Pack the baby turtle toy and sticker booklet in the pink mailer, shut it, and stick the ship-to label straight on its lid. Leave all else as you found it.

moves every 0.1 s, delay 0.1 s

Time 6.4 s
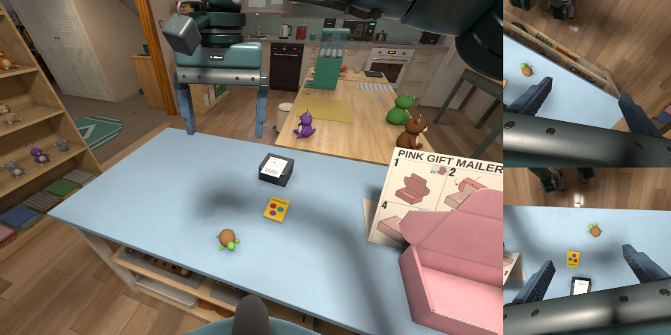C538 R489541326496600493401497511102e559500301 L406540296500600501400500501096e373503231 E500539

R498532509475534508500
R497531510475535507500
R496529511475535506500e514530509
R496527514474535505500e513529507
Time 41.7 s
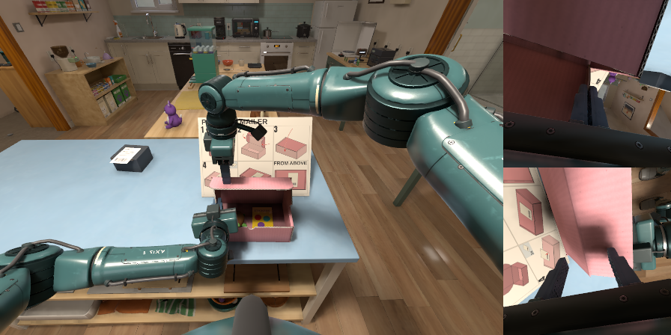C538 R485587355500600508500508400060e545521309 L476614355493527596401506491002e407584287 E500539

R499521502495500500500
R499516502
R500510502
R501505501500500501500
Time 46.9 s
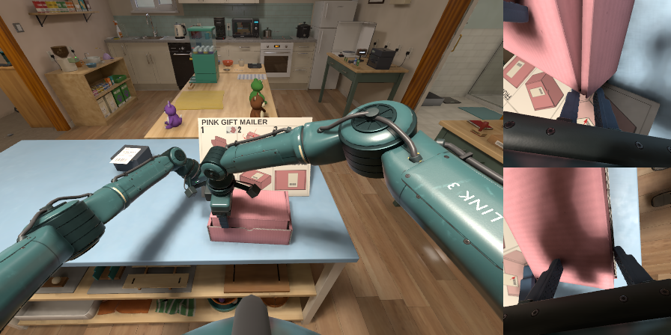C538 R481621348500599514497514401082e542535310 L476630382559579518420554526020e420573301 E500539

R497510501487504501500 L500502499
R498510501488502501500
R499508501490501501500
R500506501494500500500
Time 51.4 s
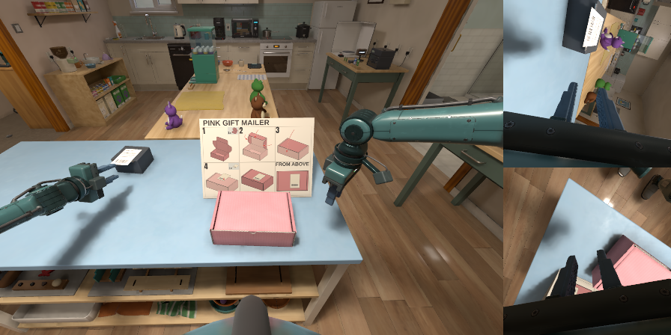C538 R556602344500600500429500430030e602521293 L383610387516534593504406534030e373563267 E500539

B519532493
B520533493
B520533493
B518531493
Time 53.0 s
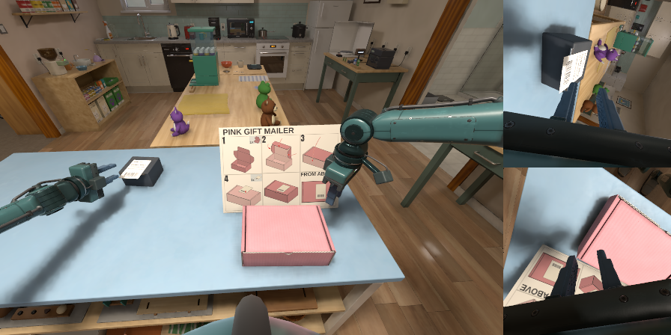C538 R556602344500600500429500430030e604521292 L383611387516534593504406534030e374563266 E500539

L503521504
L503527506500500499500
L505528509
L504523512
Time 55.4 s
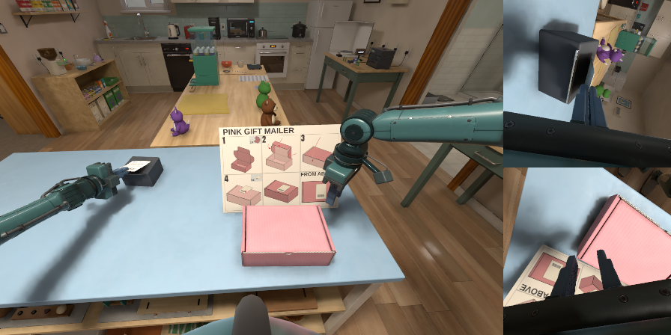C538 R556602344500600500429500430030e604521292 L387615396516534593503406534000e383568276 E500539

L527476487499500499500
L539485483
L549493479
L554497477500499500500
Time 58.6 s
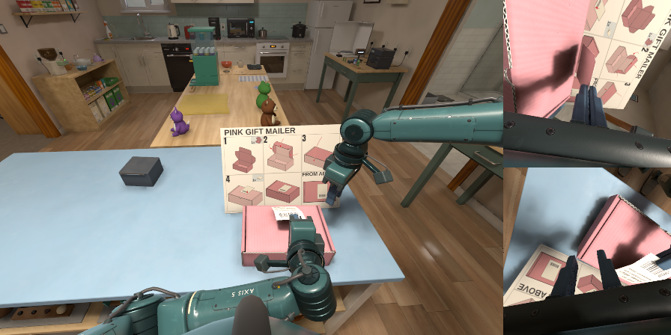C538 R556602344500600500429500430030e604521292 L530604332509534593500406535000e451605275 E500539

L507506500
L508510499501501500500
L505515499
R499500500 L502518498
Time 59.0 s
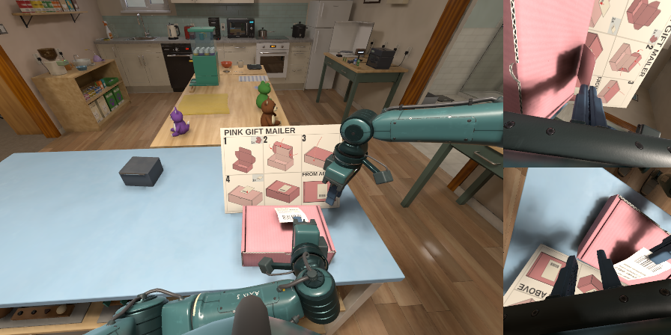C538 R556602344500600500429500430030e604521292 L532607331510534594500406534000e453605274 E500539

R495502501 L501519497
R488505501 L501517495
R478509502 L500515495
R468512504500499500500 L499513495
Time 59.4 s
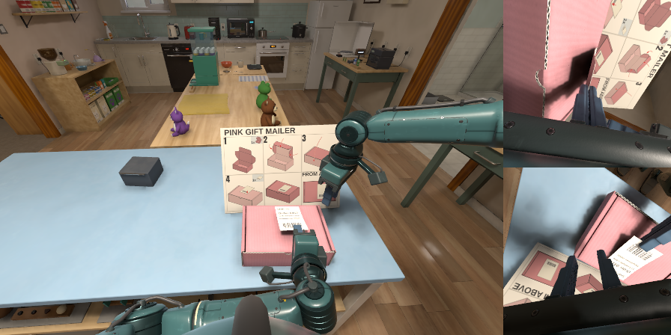C538 R554603344500600500429500430030e602522294 L533614330510533594500406534000e452606272 E500539

R462514505 L499512495
R460515505500499500500e469506519 L500510495
R463518504500499500500e470509517 L500507496
R468522503e472512515 L500504497
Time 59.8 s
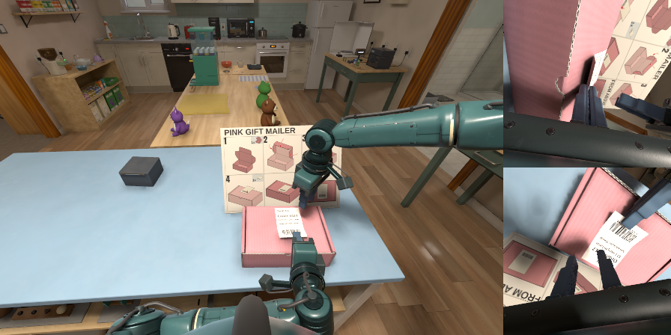C538 R537609347500600500429500429030e592525301 L533619328510533594500406534000e451608270 E500539

R479527502e479515511
R490529502e487516507
R497525501e495514503
R499517500e497509502
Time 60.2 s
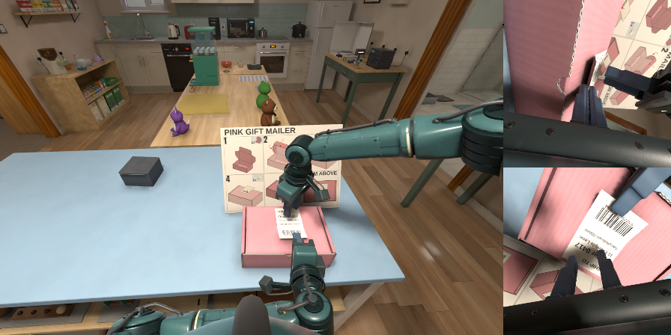C538 R530620348500600500430500429030e582530307 L533619328510532594500405533000e451608269 E500539

R500510500
R500505500
R500503500500499500500
hold
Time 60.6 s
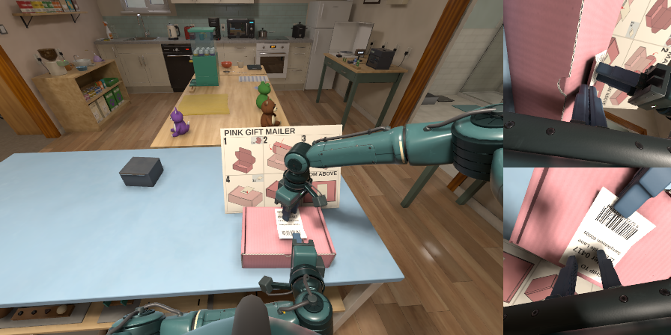C538 R530624348500600500430500429030e581533307 L533619328510532594500405533000e451608270 E500539

hold
L500500501500500500500
hold
hold
hold
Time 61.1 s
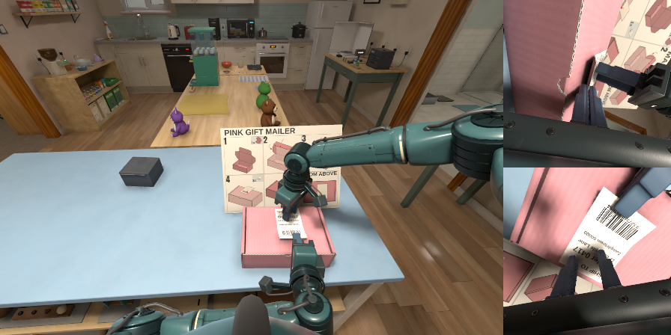C538 R530624348501600500430501429030e581533307 L533619328510532594500405532000e451608270 E500539

L500501500499500500514
hold
hold
hold
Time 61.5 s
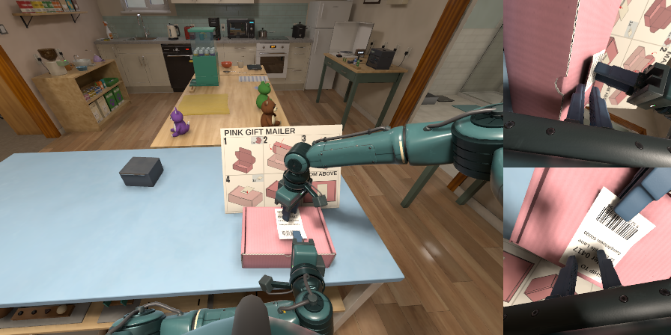C538 R530624348501600500430501429031e581533307 L533618329510532594500405532012e452608270 E500539

L500504499499500500500
L500504493498500500500
L501504485497500500500
L500504474
L499502465
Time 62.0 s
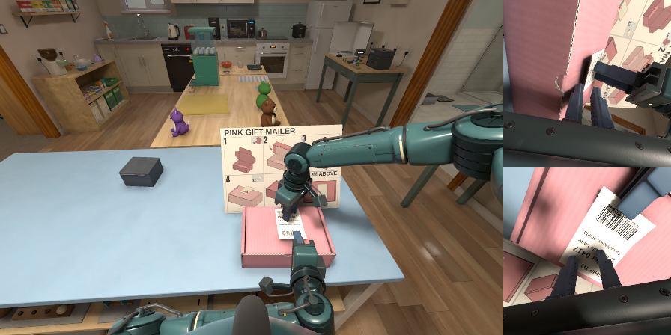C538 R530624348501600500430501429030e581533307 L533618327510532594500405532012e451608269 E500539

L495504463
L493507467
L493518477
R501504503 L496530485498500501500
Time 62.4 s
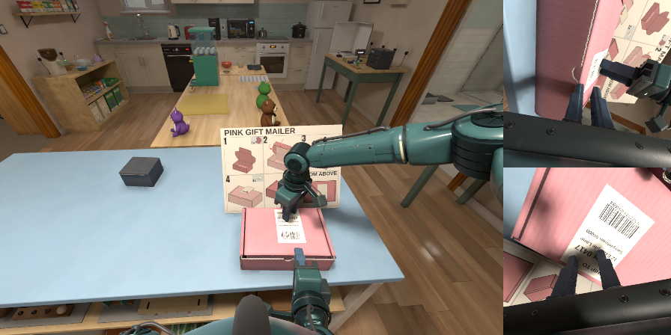C538 R529624347500600500430500428032e581533307 L531618314510532594499405532011e450611263 E500539

L497536496e496502496
L499522509
L499513513
L499507512
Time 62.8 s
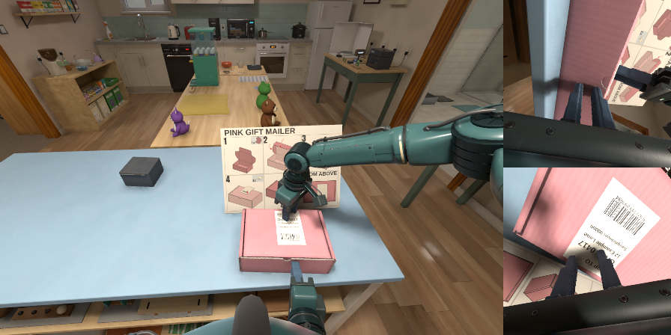C538 R530624348500600500430500428030e581534308 L530628311510533594500406533014e448612261 E500539

L499503509
R500504498499500500500
hold
hold
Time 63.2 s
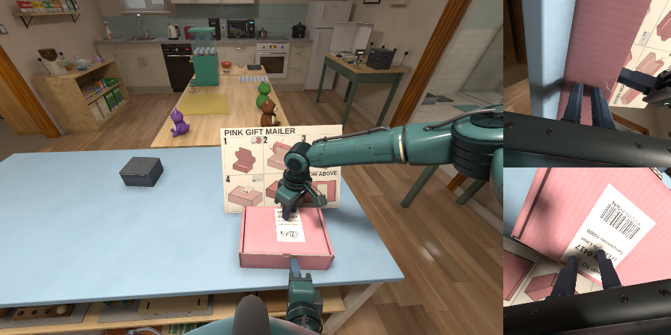C538 R530624348500600501430501429030e581534307 L530630314510533594500406533014e448612262 E500539

R501504496
R501503491
R501504486
R501503482
R502503479 L500501502
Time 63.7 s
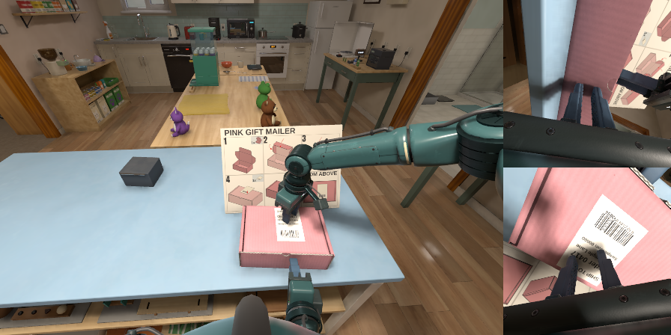C538 R529624345500600501430501429030e582533307 L530630315510533594500406534014e448611262 E500539

R502503476
R501503475
R501503474
R501503474
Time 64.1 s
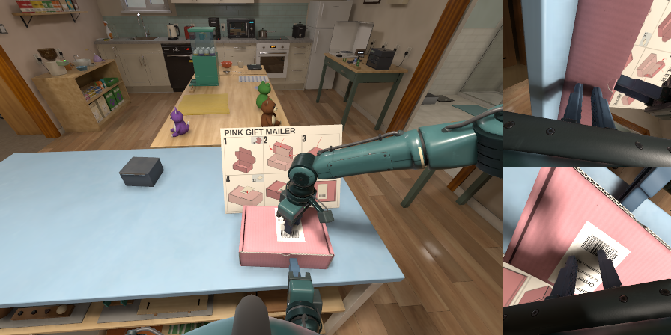C538 R530624337500600501430501428031e586531305 L530630315510534594500406534014e448611262 E500539

R501502476
R501502481
R501502490
hold
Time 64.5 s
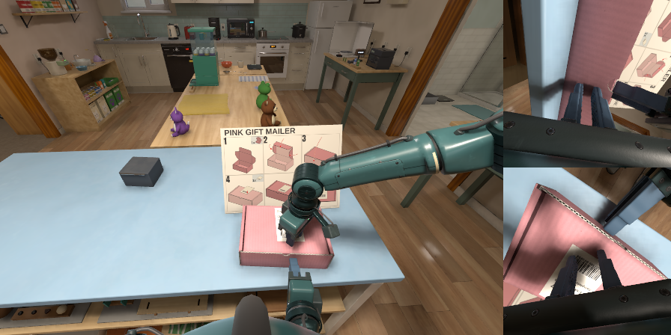C538 R530624328500600501430501428031e589530304 L530630315510534594500406534014e448611262 E500539

hold
R500497499499500500519 L499498498500500499536
R501491499 L496495495499499499500
R503480501 L488488492497496498500
R507471501 L480482490496493496500
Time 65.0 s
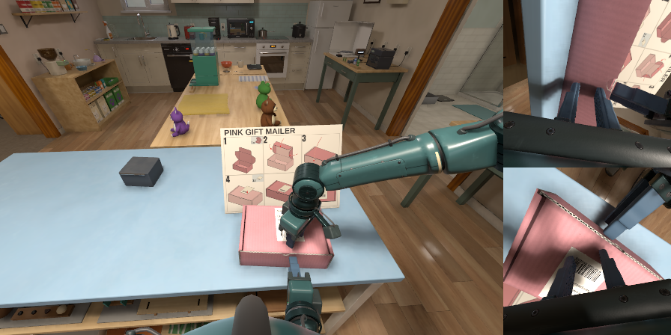C538 R530624327500600500430500428036e589529303 L529630314510534594499406534023e447612261 E500539

R515466501e517479487 L471475493494491494500
R524466501 L464470496492488493500
R534468501 L460468498491487492500
R539472501 L459468499491486492500
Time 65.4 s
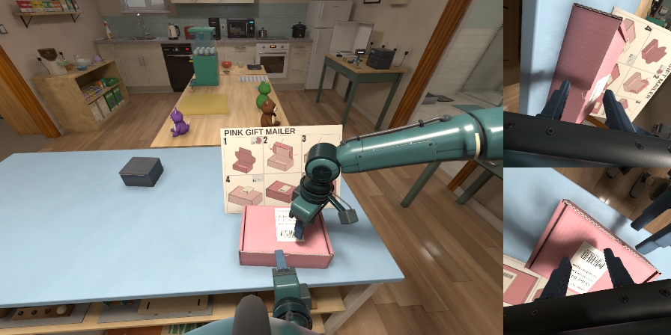C538 R534612327500600500430500428050e596522298 L519622311503541591489409541050e442613259 E500539

R537477500 L463471499491487493500e497503492
R532481500 L469476499493489494500e501503493
R523487500 L478483500495492496500e503502493
R514492501 L486489500497495498500e504502493
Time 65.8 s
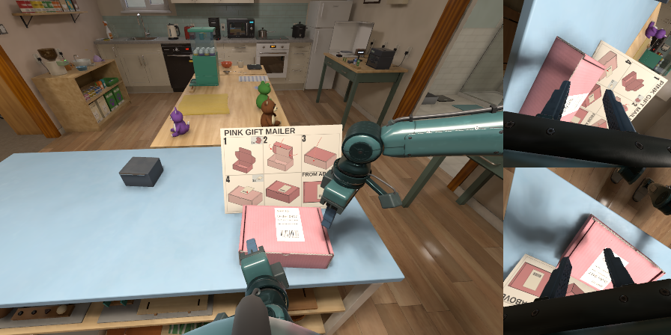C538 R551599327499600500430500428050e609519287 L502608311492554584469419550050e440614256 E500539

R506497501 L494495500
hold
hold
R500500500
hold
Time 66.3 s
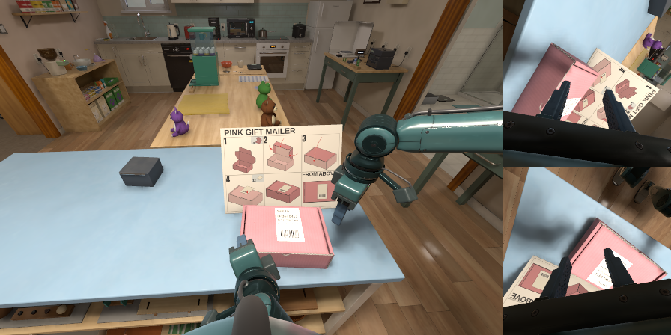C538 R555597327500600500430500428050e611519285 L498605311489557582466421550050e441614254 E500539

L500500500500500499500
hold
hold
hold
hold
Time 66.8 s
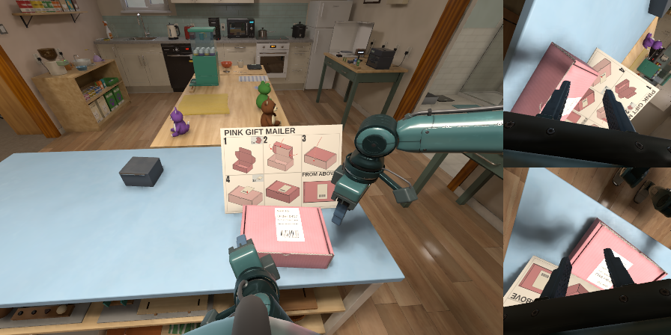C538 R555597327500600500430500428050e611519285 L498605311490557582465421550050e441614254 E500539

hold
hold
hold
hold
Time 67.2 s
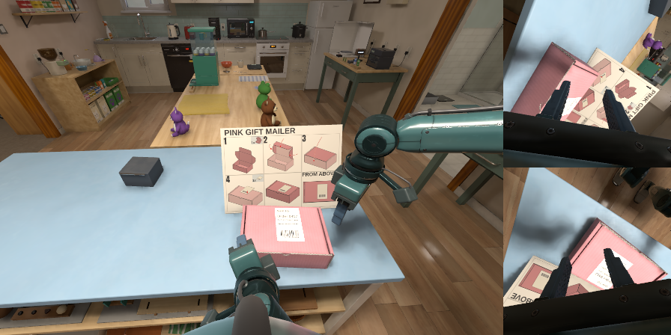C538 R555597327500600500430500428050e611519285 L498605311490557582465421550050e441614254 E500539

hold
hold
hold
hold
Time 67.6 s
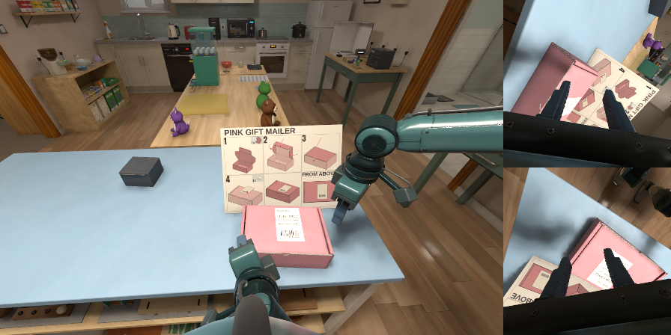C538 R555597327500600500430500428050e611519285 L498605311490557582465421550050e441614254 E500539

done
